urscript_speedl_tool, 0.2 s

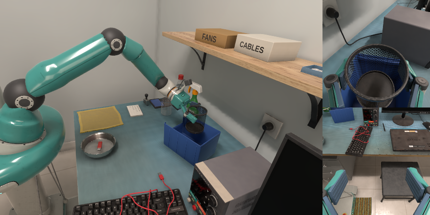R -457 244 33, 81 47 35, 42 -5 -91, 96. L 183 407 666, 72 38 -58, -63 0 -78, 77. Camera 602, 3 49 87, 100 -5 0

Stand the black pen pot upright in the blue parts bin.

speedl(in_tool([0.000, 0.000, 0.000, 0.00, 0.00, 0.00]), a=5) # right
rq_move(0) # right
speedl(in_tool([-0.128, -0.002, 0.064, 0.00, 0.00, 0.00]), a=5) # left
rq_move(71) # left
